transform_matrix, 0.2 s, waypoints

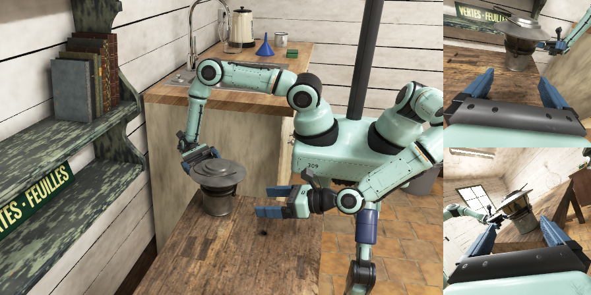R 177 -454 816, 83 53 20, 56 -76 -34, 94. L 323 -229 810, -12 -96 -26, -99 12 0, 94. Camera 1204 -116 1401, -87 -24 -44, -27 96 1
right matrix: 0.028 0.563 0.826 0.177 -0.388 -0.755 0.528 -0.454 0.921 -0.335 0.197 0.816; gripper: 0.094
left matrix: -0.031 -0.993 -0.118 0.323 -0.262 0.122 -0.957 -0.229 0.965 0.001 -0.263 0.810; gripper: 0.094

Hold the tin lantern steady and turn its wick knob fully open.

done
